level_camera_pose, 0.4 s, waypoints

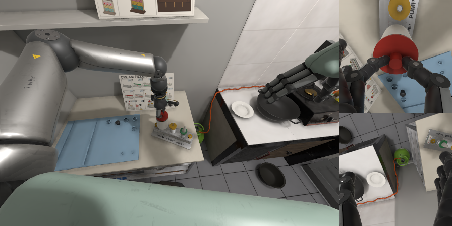R 376 244 244, 0 100 0, -99 0 10, 126, tips 0 -75 145, 23 74 147, 0 74 147, -23 74 147. L -45 546 404, 1 100 2, -36 2 -93, 16, tips 0 18 145, 23 -79 144, 0 -16 146, -23 -80 144. Base. Camera 1603, 0 80 60, 100 0 0
R594561311500600500401500510126t500500500i500500500m500500500r500500500 L489636351501600502464502407016t500500500i500500500m500500500r500500500 B500500500

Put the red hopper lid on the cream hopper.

L488638351501600502464503407000t500494499m500508497
